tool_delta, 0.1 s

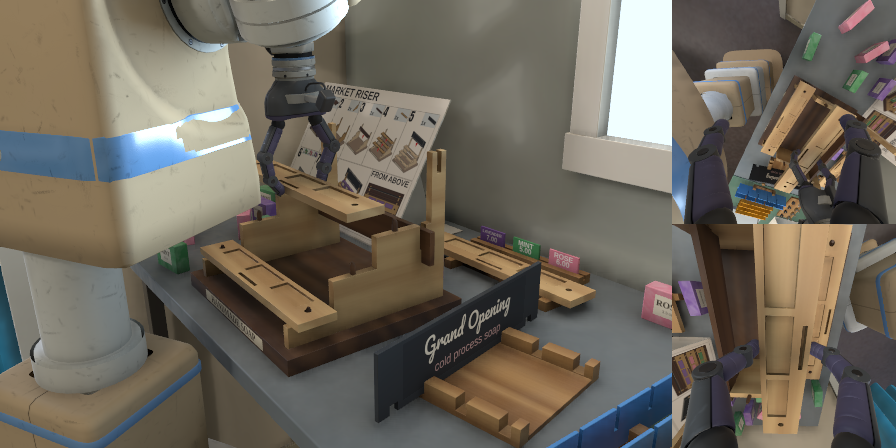R -60 242 885, 1 100 0, -84 0 -54, 52, tips 0 -34 146, 0 35 146. L -253 113 912, 0 100 0, 46 0 89, 126, tips 0 75 146, 0 -74 147. Base. Camera 436, -1 33 94, 100 4 0

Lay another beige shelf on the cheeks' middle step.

R499506540500499500485t500517496i500474493 L500500500 B500500500
